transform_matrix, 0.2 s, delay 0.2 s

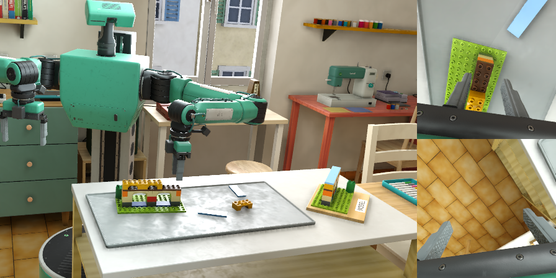R 633 -86 1000, 0 1 -100, 0 100 1, 110. L 537 387 909, 1 -1 -100, 92 39 0, 46. Base. Camera 2074 569 1514, -95 -6 -29, -9 99 9
right matrix: -1.000 0.000 0.004 0.633 0.000 1.000 0.005 -0.086 -0.004 0.005 -1.000 1.000; gripper: 0.110
left matrix: -0.392 0.920 0.008 0.537 0.920 0.392 -0.005 0.387 -0.008 0.005 -1.000 0.909; gripper: 0.046
base: 0.000 0.000 0.000

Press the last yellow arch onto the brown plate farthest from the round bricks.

right matrix: -1.000 0.001 0.004 0.633 0.001 1.000 0.005 -0.087 -0.004 0.005 -1.000 1.000
left matrix: -0.465 0.885 0.005 0.512 0.885 0.465 -0.001 0.477 -0.003 0.004 -1.000 0.885
